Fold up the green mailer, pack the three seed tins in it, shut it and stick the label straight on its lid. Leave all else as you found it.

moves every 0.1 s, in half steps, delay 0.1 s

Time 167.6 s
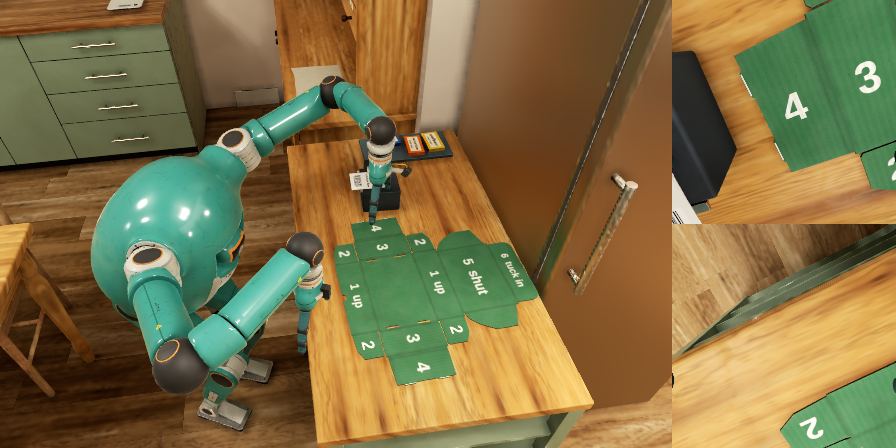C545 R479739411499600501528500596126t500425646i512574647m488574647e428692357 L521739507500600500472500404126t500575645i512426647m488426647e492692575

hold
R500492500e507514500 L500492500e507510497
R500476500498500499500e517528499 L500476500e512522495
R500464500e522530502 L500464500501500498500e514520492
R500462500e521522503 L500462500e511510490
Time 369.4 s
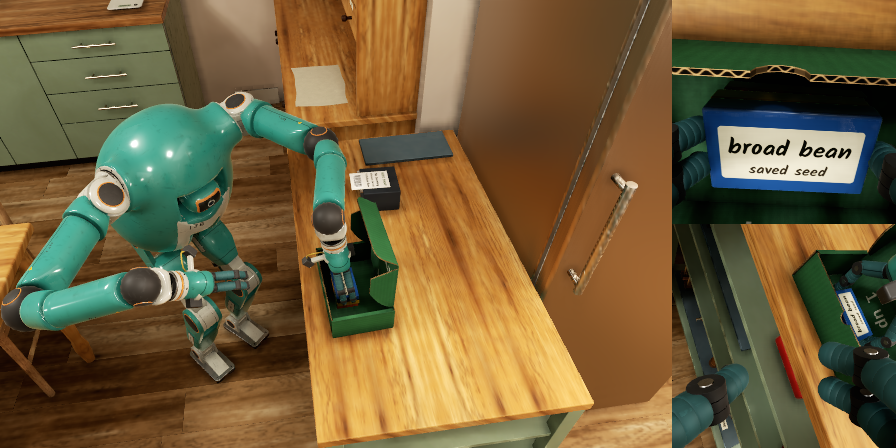C545 R435724424556564552581446480041t500470645i512528647m488528647e333712402 L496751445513599502482500598090t500557646i512450647m488450647e483698519

R458498501495494501500 L500498500t500501500i500498500m500498500
R458498501495494501500 L500494500t500502500i500497500m500497500
R458498501495494501500 L498472499t500503500i500497500m500497500
R458498501495494501500 L492448505t500507500i500492500m500491500e497466501
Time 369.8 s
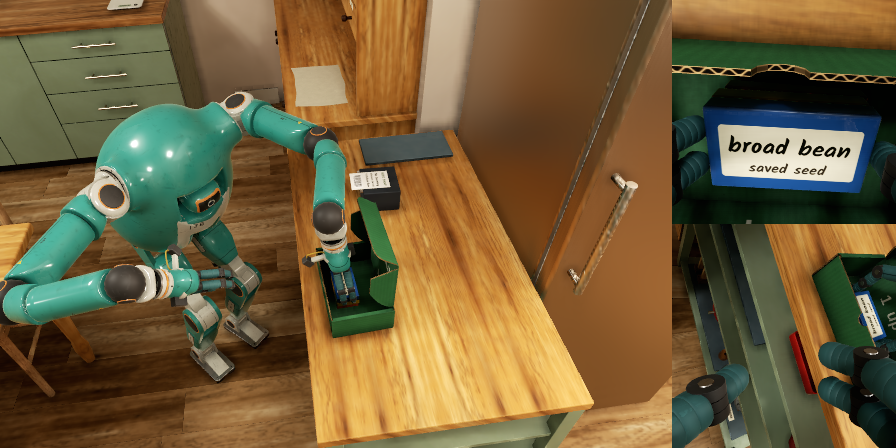C545 R426724424553567551583446485041t500470645i512528647m488528647e326708404 L496750445513599502482500598095t500560646i512448647m488448647e483698519

R458496501495494501500 L473438521t500508500i500486500m500486500
R456498499495492501500 L454442542t500507500
R458496501495492501500 L455456568
R458498501495494501500 L463474590t500501500
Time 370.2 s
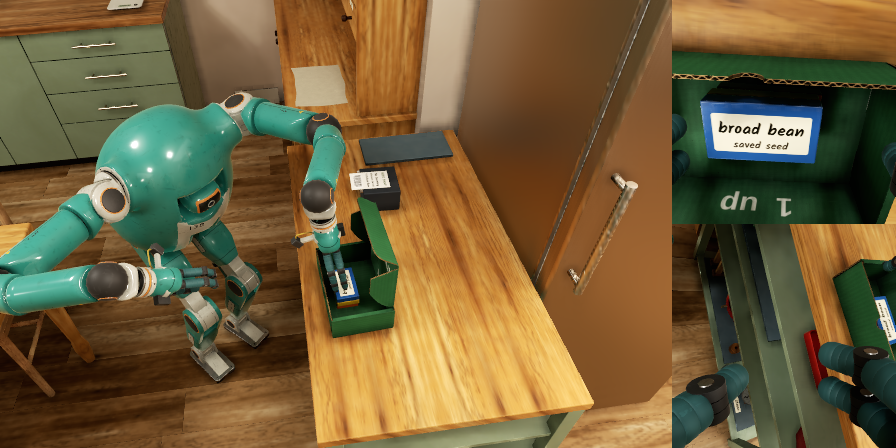C545 R417723424551569551583445491041t500470645i512528647m488528647e317703407 L489738451514599502482501598117t500568646i512435647m488434647e485691524

R461498503495494501500e463468522 L473488605502500501500e549486585
R463498504496494502500e476492513 L477492610e543488596
R477500500 L480488604488500505500e541494608
R491502499499498502500 L480484600475502506500e539502630
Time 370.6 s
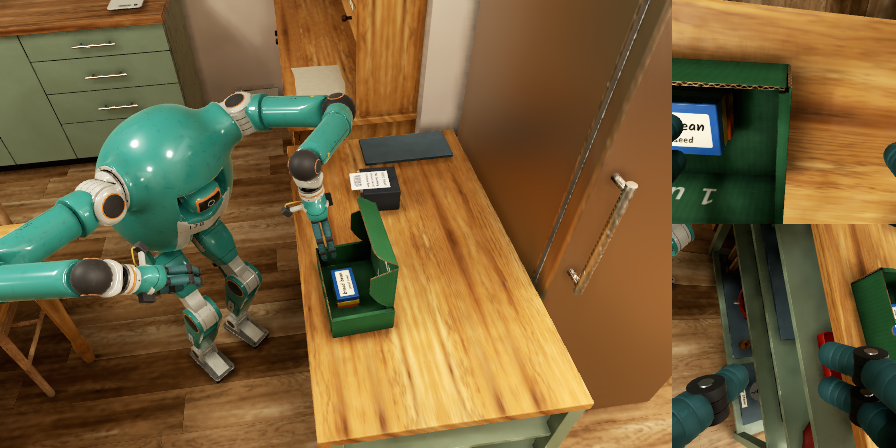C545 R408722424548572550584446496041t500470645i512528647m488528647e310697411 L483734474514599500483502598118t500569646i512433647m488433647e495687542

L479480597470502508500e527498642
L478478596469502509500
L479480594469502509500
L481482587470502508500
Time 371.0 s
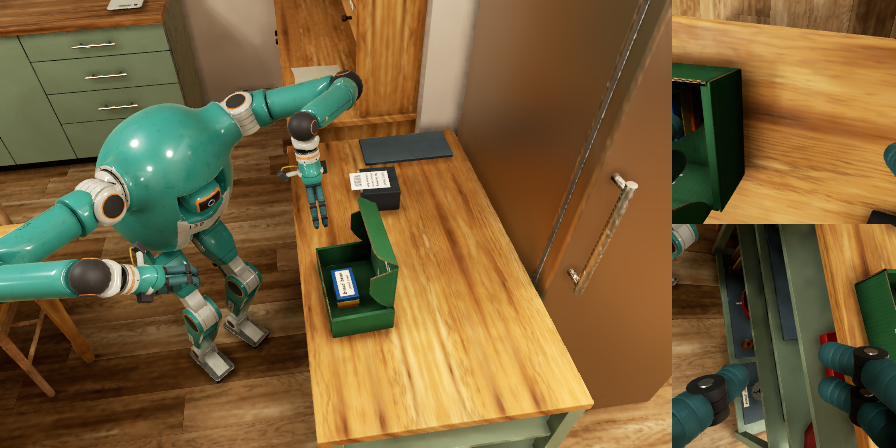C545 R408723424548572551584446497041t500470645i512528647m488528647e309697411 L478730494509597477484524596118t500569646i512433647m488433647e501687572

L488488556
L495496520495500501500
hold
hold
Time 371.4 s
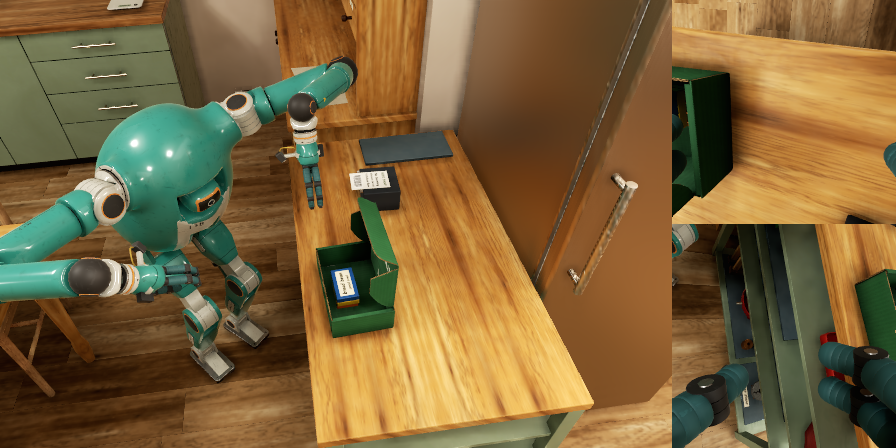C545 R408723424548572551584446497041t500470645i512528647m488528647e309697411 L476727503507594466483535592118t500569646i512433647m488433647e498686593

hold
hold
R497500501
R496498500
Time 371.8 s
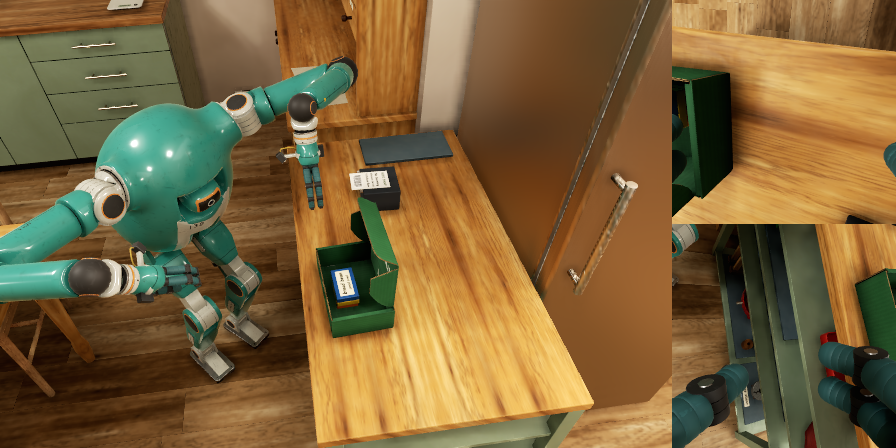C545 R408723424548572550584446497041t500470645i512528647m488528647e309697411 L476727503507594466483535592118t500569646i512433647m488433647e498686593

hold
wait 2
B500499501
B500496505
B501493510
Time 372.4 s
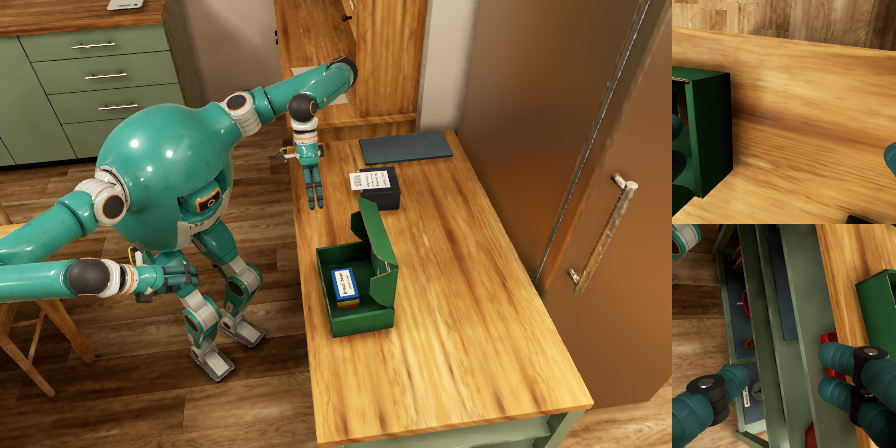C545 R407722424548572551584446497041t500470645i512528647m488528647e309698411 L476727503507594466483535592118t500569646i512433647m488433647e498686593

B502490514
B502487519
B502484523
B502481527
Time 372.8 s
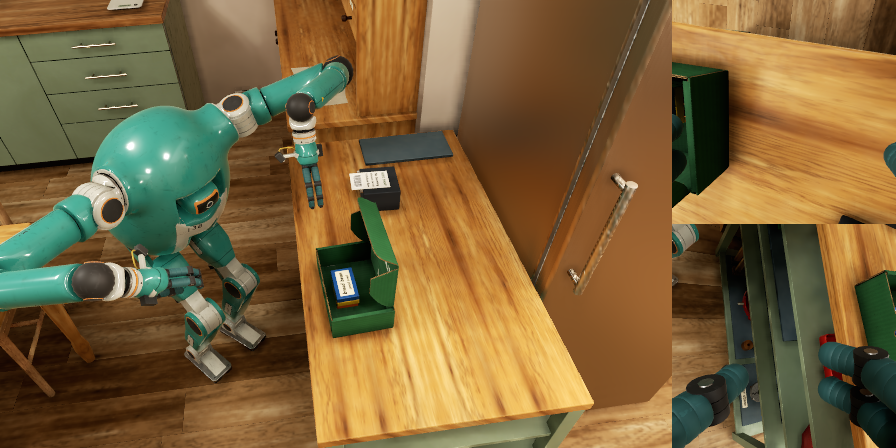C545 R410722422546572552584446501041t500470645i512528647m488528647e312698405 L476727504508594466479535592118t500569646i512433647m488433647e494686594

B503478531
B504476535
B504474539
B505472542
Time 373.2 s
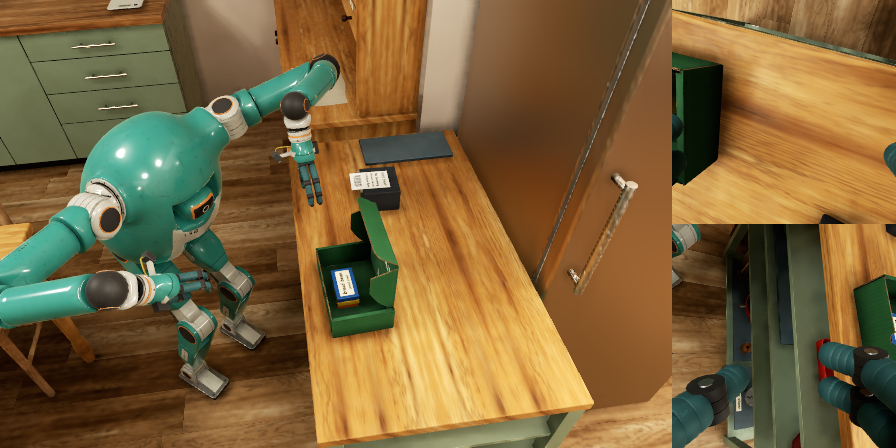C545 R416722419540572556584446508041t500470645i512528647m488528647e320698393 L474727506511594467471535589118t500569646i512433647m488433647e484686598

B505469545
B505467547
B505465550
B506464552
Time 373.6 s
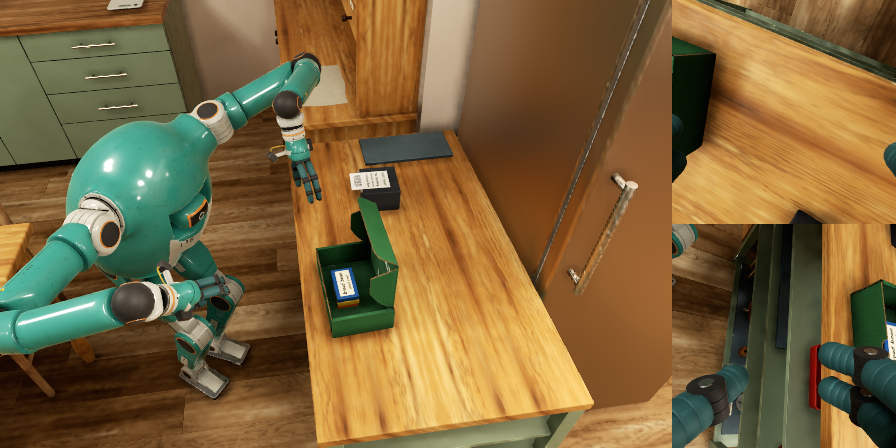C545 R426722414532572561582446520041t500470645i512528647m488528647e334698376 L471727509515594469459535585118t500569646i512433647m488433647e469686601

B507463554
B507462555
B506462556
B506462556
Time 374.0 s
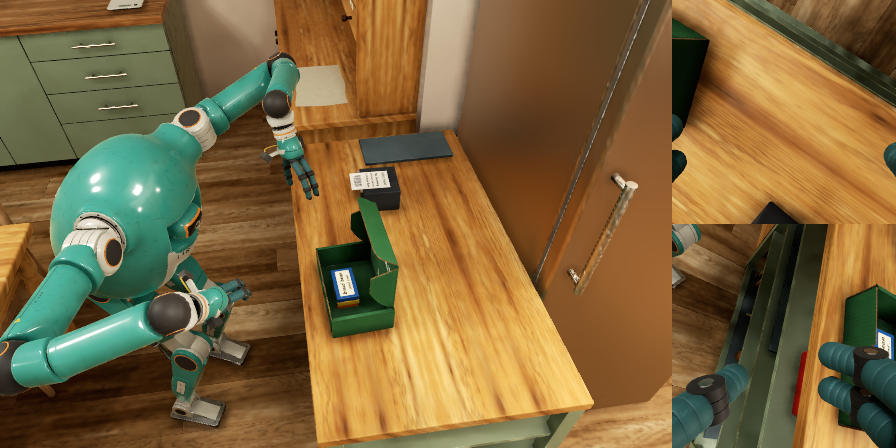C545 R438722411522572566578446533041t500470645i512528647m488528647e354698358 L467727512520594472446535577118t500569646i512433647m488433647e450686602

B507461557
B507461557
B507461556
B506461555
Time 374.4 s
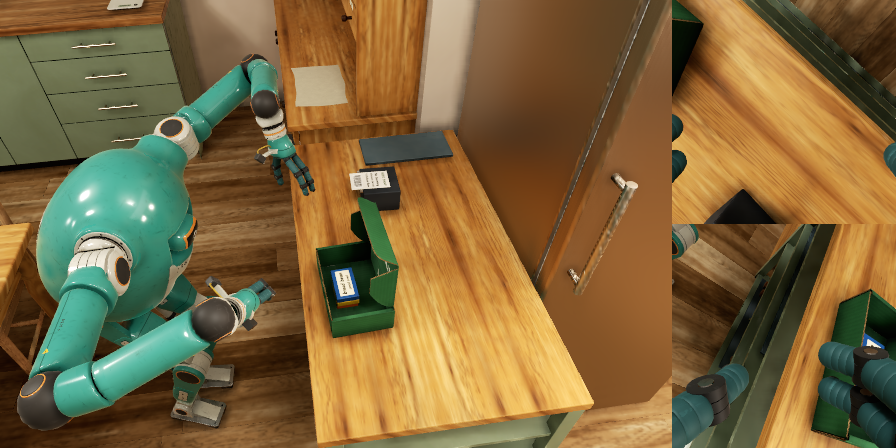C545 R451722410511572569571446545041t500470645i512528647m488528647e377698343 L463727514525594476434535566118t500569646i512433647m488433647e430686600

L500500500 B506462555
B506464553
B506466550
B506467548
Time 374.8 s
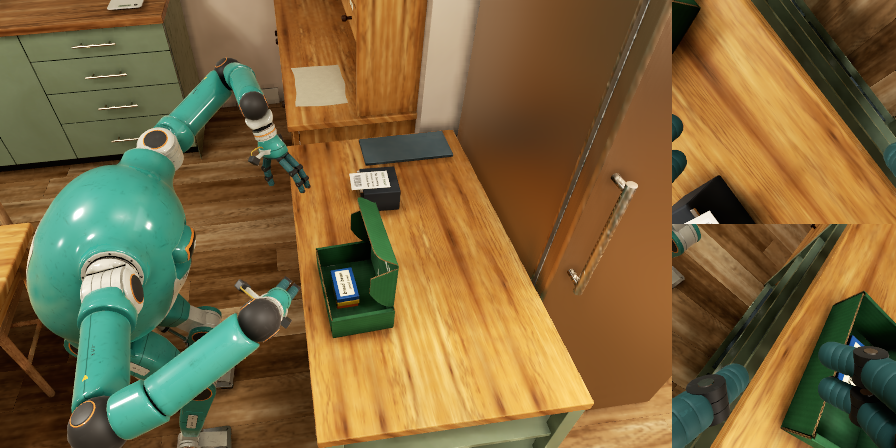C545 R464722410499572569563446557041t500470645i512528647m488528647e402698333 L458727515528594480424535555118t500569646i512433647m488433647e412686595

B505469545
B504471543
B504473539
B504475536
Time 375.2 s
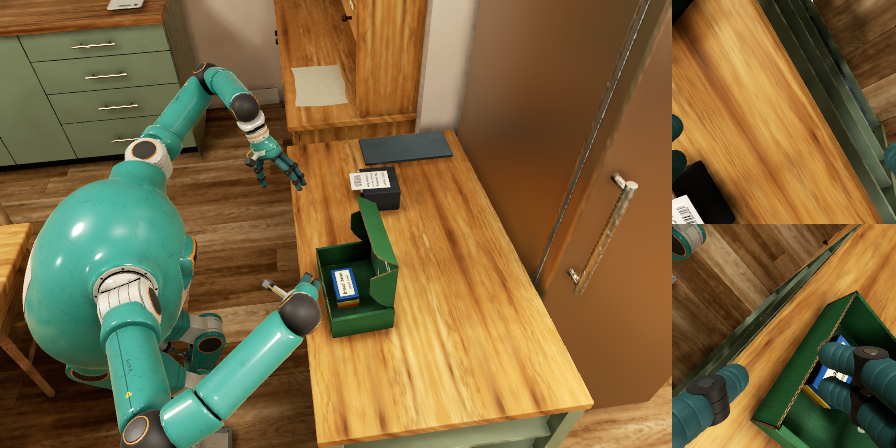C545 R474722413489572569554446565041t500470645i512528647m488528647e424698328 L454727516531594484417535544118t500569646i512433647m488433647e397686588

B503478532
B503481528
B502484523
B502487519
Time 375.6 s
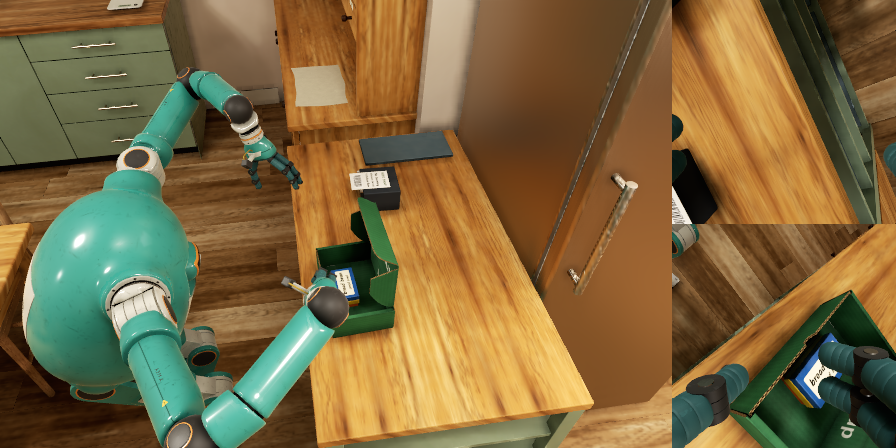C545 R482722415483572567547446570041t500470645i512528647m488528647e440698325 L451727516532594488413535535118t500569646i512433647m488433647e388686582

B501489515
B501492511
B501496506
hold
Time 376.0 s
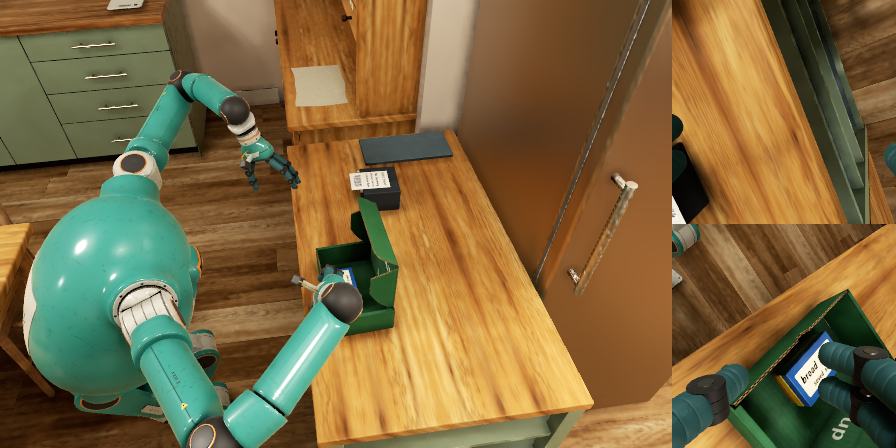C545 R485722416479572566544446572041t500470645i512528647m488528647e448698325 L450727515533594489411535531118t500569646i512433647m488433647e383686579

hold
hold
hold
hold
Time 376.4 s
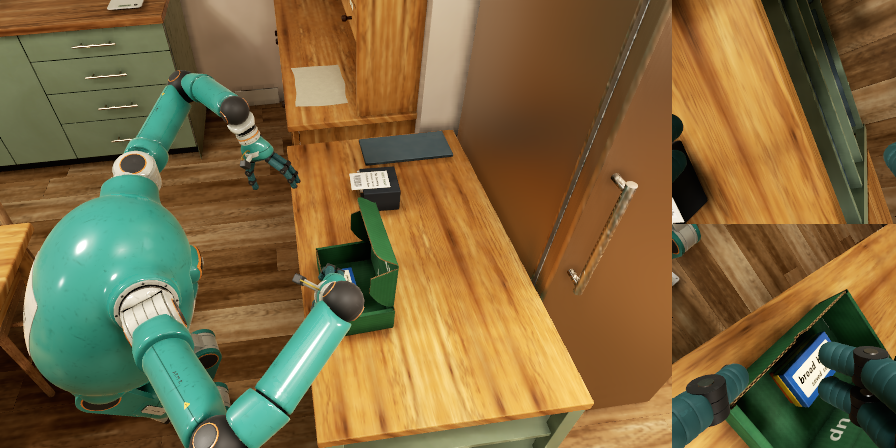C545 R485722417479572566544446572041t500470645i512528647m488528647e448698325 L450727516533594489411535530118t500569646i512433647m488433647e383686579

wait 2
Lt500503499i500495499m500495499
Lt500514494i500484495m500484495
Lt500526487i500473488m500473488
Lt500528482i500471483m500471483
